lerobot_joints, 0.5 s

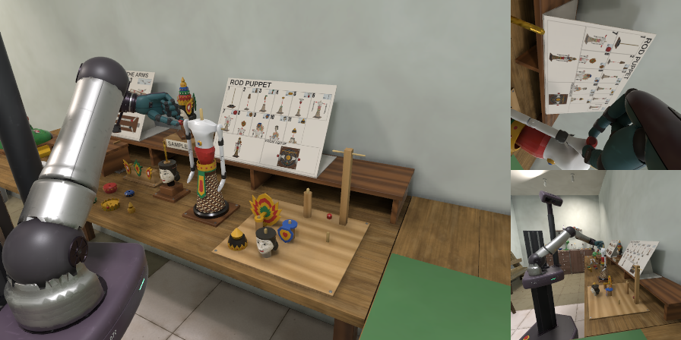R joints -89 53 36 61 -98 102 33, 107 590 286, 85 -40 -35, 43 90 0, 4, tips 15 32 124, 16 58 126, 7 45 63, -10 43 56, -22 42 51. Torso joints 586. Base. Camera 446 -422 592, -10 90 -42, 99 9 -4
{"j1.pos": -89.3, "j2.pos": 52.5, "j3.pos": 35.9, "j4.pos": 60.9, "j5.pos": -98.1, "j6.pos": 102.3, "j7.pos": 32.9, "grip.pos": 4, "thumb_x.pos": 15.5, "thumb_y.pos": 32.5, "thumb_z.pos": 123.7, "index_x.pos": 15.7, "index_y.pos": 58.2, "index_z.pos": 125.7, "middle_x.pos": 6.7, "middle_y.pos": 44.7, "middle_z.pos": 63.0, "ring_x.pos": -9.8, "ring_y.pos": 43.3, "ring_z.pos": 56.2, "little_x.pos": -21.6, "little_y.pos": 42.1, "little_z.pos": 51.2, "t1.pos": 586.5, "forward.pos": 0.0, "left.pos": 0.0, "turn_left.pos": 0.0}

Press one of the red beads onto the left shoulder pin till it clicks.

{"j1.pos": -88.2, "j2.pos": 51.5, "j3.pos": 35.9, "j4.pos": 62.7, "j5.pos": -97.8, "j6.pos": 101.8, "j7.pos": 33.5, "grip.pos": 0, "thumb_x.pos": 16.4, "thumb_y.pos": 42.1, "thumb_z.pos": 121.0, "index_x.pos": 16.9, "index_y.pos": 48.7, "index_z.pos": 122.7, "middle_x.pos": 6.6, "middle_y.pos": 44.7, "middle_z.pos": 63.7, "ring_x.pos": -10.0, "ring_y.pos": 42.6, "ring_z.pos": 56.7, "little_x.pos": -20.9, "little_y.pos": 41.3, "little_z.pos": 52.0, "t1.pos": 586.5, "forward.pos": 0.0, "left.pos": 0.0, "turn_left.pos": 0.0}
